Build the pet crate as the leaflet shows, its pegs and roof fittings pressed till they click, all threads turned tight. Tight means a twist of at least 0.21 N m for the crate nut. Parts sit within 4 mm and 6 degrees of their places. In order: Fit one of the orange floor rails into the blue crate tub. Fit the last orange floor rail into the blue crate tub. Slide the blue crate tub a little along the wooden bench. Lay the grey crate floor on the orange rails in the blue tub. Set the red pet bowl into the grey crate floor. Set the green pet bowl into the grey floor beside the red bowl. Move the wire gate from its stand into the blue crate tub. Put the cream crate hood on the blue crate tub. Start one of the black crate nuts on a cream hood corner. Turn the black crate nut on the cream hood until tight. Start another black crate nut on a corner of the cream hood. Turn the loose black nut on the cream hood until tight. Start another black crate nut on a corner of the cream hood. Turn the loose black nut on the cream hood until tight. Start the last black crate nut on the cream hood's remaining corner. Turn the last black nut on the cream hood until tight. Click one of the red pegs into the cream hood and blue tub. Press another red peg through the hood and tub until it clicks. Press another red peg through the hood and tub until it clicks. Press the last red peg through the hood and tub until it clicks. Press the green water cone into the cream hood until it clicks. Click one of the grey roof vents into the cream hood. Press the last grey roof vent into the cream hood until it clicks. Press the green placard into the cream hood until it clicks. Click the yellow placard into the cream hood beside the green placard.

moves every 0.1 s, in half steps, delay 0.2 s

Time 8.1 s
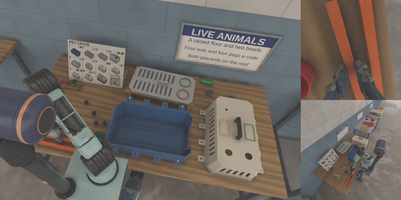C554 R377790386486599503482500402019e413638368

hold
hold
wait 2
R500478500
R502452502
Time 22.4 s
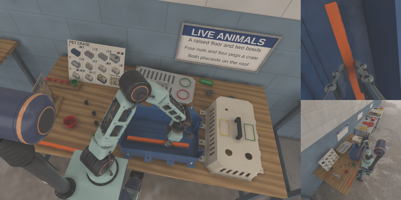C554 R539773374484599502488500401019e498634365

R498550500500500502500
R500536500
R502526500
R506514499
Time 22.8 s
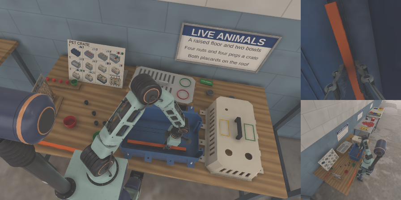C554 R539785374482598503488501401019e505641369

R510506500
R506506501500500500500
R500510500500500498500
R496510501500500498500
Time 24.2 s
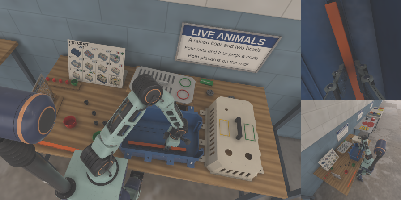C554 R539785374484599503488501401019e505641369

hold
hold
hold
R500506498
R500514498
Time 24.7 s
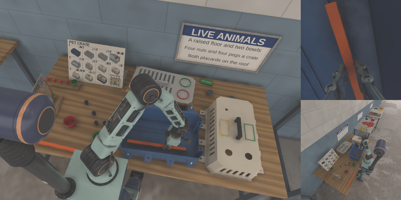C554 R539783375483598503488501401019e504640368

R500518498
R500516500498500500500
R506512501
R512506500500500498500
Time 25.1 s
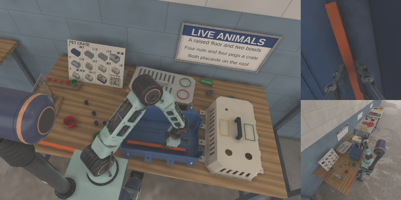C554 R538786374482598503488501401019e506642369

R508504499501500496500
R500506500501500494500
R496508501
R498508500499500496500
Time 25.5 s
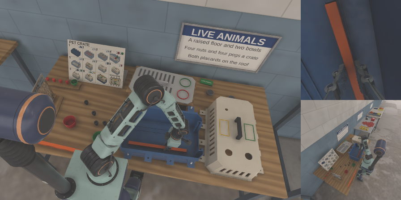C554 R540788374485599503488501401019e506642369

R500508500
hold
hold
R500490500500500500500
R498478500500500502500
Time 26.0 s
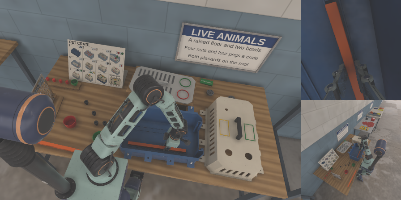C554 R540788374485599502488501401019e506643369

R496478501501500504500
R498490500501500504500
R500504500501500504500
R502514498
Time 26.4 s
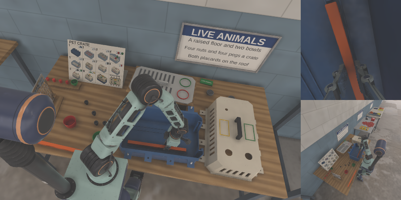C554 R539785374483599503488501401019e505641368

R508514499
R512506500500500498500
R508504499499500496500
R502506500499500494500
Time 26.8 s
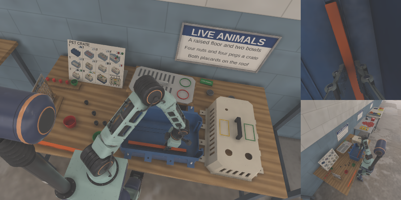C554 R541787374483598503487501401019e507643369

R496510501499500496500
R496508501499500496500
R498504500
hold
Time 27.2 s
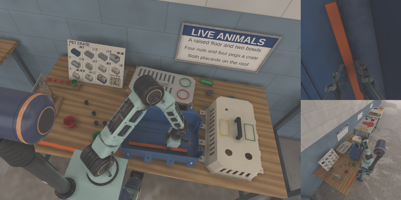C554 R540789374487599502488500401019e506643369

hold
R500504500500500500517
hold
hold
hold
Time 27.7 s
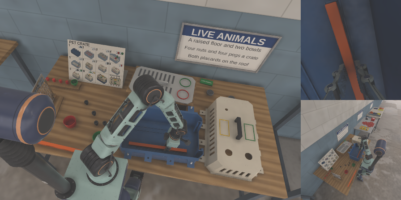C554 R540789374487599502487500401026e507643370

hold
hold
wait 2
R500476500
R498450500500498500500
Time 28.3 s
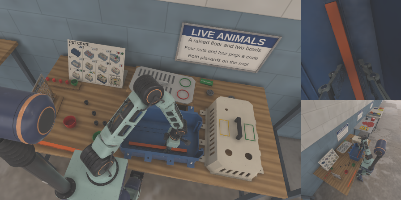C554 R540789374487599502487500401035e507643370

R489432506502486498500
R478428510504474497500
R461430520504468499500
R448436526504464499500
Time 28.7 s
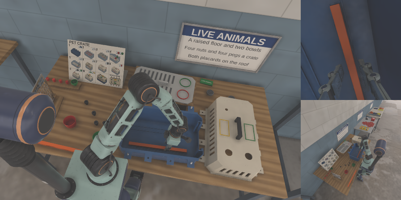C554 R539778375488599502495502400036e497634365

R441446531504464497500
R435452535504464497500
R431460535502462500500
R430466538502462500500
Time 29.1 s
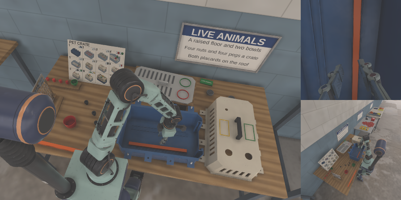C554 R527764381490599502522505403036e483624358

R428472538504464499500
R424474539504464499500
R421476537504464499500
R421480537504462499500
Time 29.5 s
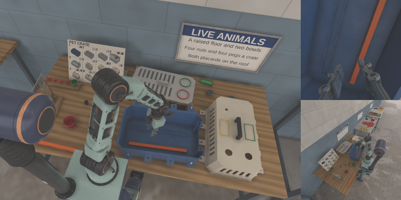C554 R511757389490600502549506413036e472619352

R421482535504462499500
R421484533502464500500
R416486532502464500500
R418490530504464499500
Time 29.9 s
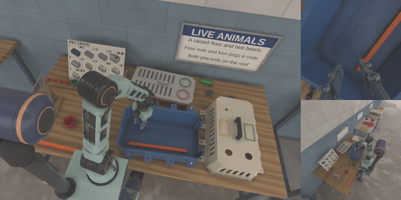C554 R494752397492600502572507431036e465617347

R417490526504462499500
R415492522502462500500
R414496520502464500500
R414496518504464499500
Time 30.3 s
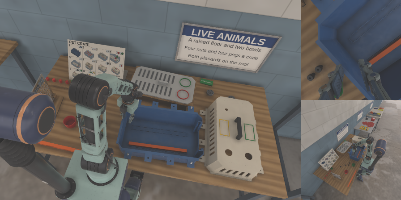C554 R475750403493600501589507454036e461616344

R413498512504464499500
R412502506502464500500
R411506502502462500500
R412506498502462500500
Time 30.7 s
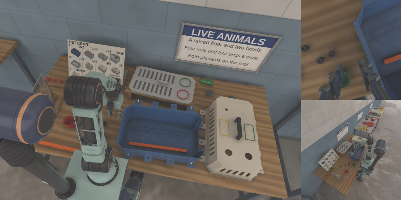C554 R456749406494600501598506480036e457616345

R411506492502462500500
R411510490502462500500
R414512488502464500500
R414512486502464500500
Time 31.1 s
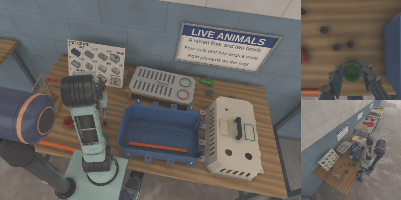C554 R436751405496600501599504510036e453616347

R415512481502464500500
R416514477500464500500
R416516477500462500500
R416516477502462500500
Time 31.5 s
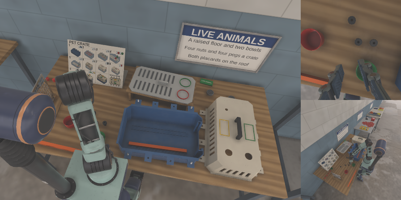C554 R417754401497600501593502537036e448618351

R416516473502464500500
R418516473500464500500
R419518470500462498500
R420516472500464498500
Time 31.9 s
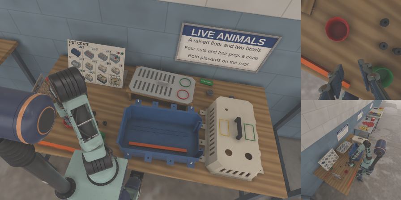C554 R398757396498600501578501562036e440621356

R417516471500464500500
R419516470500464500500
R417516469500462500500
R419514470500462500500
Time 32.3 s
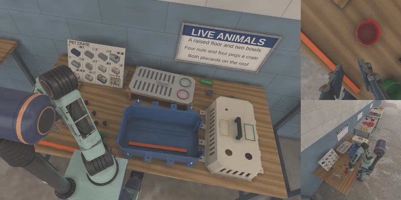C554 R381761389499600500558500582036e430626361

R421514470500464500500
R425512471500468500500
R441510479500474500500
R461506485500482500500
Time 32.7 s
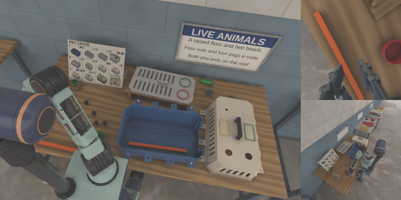C554 R363764382500600500532500595036e420632364

R480502492500490500500
hold
R500500500500500502500
hold
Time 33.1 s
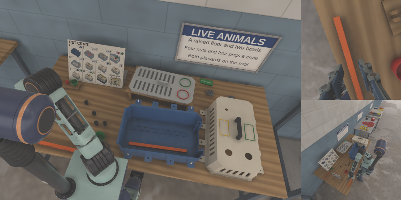C554 R355765379501600500521500598036e416634365

hold
R494522499
R486544499
R477566496500500502500
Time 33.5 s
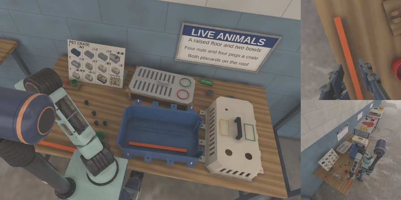C554 R355766379500600500521500598036e415635366

R473574495
R481572497500500502500
R489562498
R498544500
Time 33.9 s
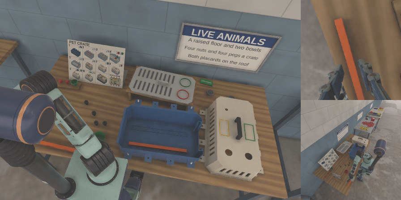C554 R350780378500600500521500598036e405644369

R500530498
R500516500
hold
hold
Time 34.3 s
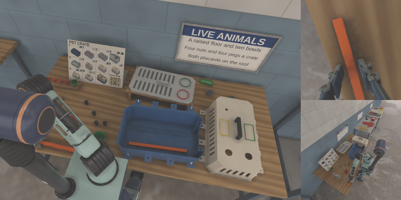C554 R350789378500600500521500598036e402649370

hold
hold
R500500500500500500473
hold
hold
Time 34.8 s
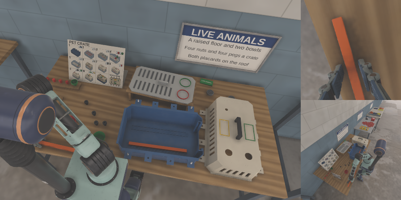C554 R350790378499600500521500598035e402649370

hold
hold
hold
hold
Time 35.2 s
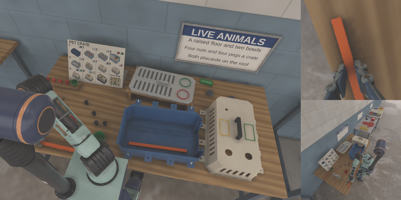C554 R350790378499600500521500598019e402649370

hold
R500476500
R504452501
R518442509
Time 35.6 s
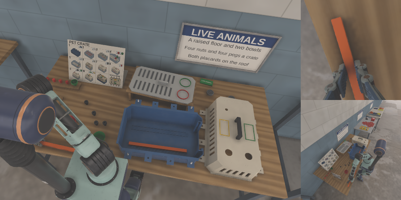C554 R350788378499600500521500598019e403647370

R532442520
R553440535
R569444544498504498500
R572452546498518500500
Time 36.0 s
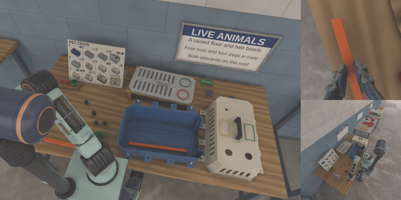C554 R357775383499600501521499598019e413638369

R567462544500532498500
R565468543500536498500
R565472545500538498500
R568474546500538500500
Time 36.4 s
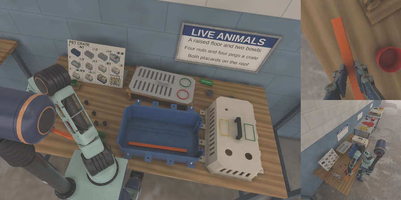C554 R372766393499600500540500592019e426630368

R565474545500536500500
R567476544500536498500
R569476544500538498500
R569478544500538500500
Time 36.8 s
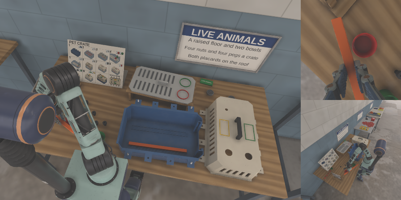C554 R387760403498600500565501576019e435626365

R571478542498538500500
R571478540498536498500
R572478539500536498500
R572478535500536500500
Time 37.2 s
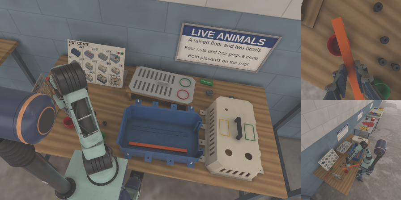C554 R402755412498600500584502554019e443623363

R573480533500538500500
R577480530500538498500
R576478526500536498500
R577478522500536500500
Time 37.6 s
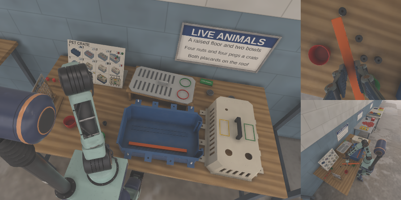C554 R419750420498600500596502528019e448621361

R581478517500538500500
R581480511498538498500
R581480507498538498500
R582480503500536500500
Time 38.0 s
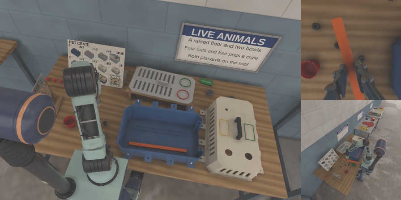C554 R436746424498600500600502499019e453620357

R583482499500536500500
R582484495500538498500
R584484490498538498500
R583486486498536500500
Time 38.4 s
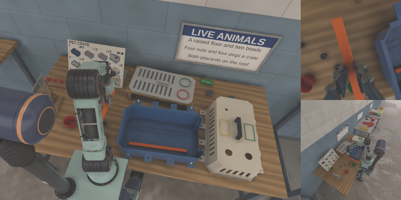C554 R454742424498600501596502471019e457618353

R583488486500538500500
R583492485498538498500
R582494483498536498500
R582496481500536500500
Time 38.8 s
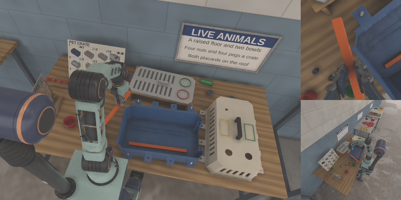C554 R473739421498600500583502445019e460618351

R584496480500538500500
R582498481498538500500
R582502481498536498500
R581504479498536498500
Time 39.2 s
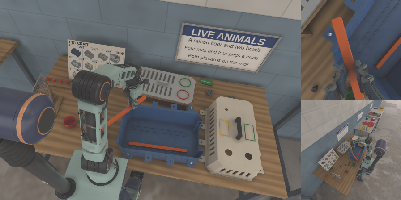C554 R491738417497600501564502423019e464618351

R581504477500538500500
R579504479500538500500
R579506477498536498500
R579506477498536498500
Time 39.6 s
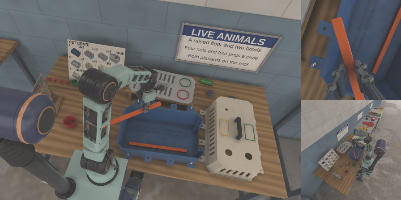C554 R509739412497600501539502408019e468619353

R579506479500536500500
R581508479500536500500
R581510477498538500500
R571508478498534498500
